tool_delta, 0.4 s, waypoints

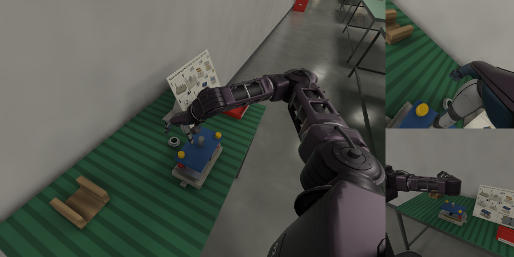R -22 475 453, 0 100 0, -88 0 48, 81, tips 13 -11 103, 20 89 104, 5 90 105, -9 34 55, -18 33 50. Base. Camera 1493, 4 69 72, 100 -5 0

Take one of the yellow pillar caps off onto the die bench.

R500500536500500501479t500514501i500484502m500487500r500500500l500500500
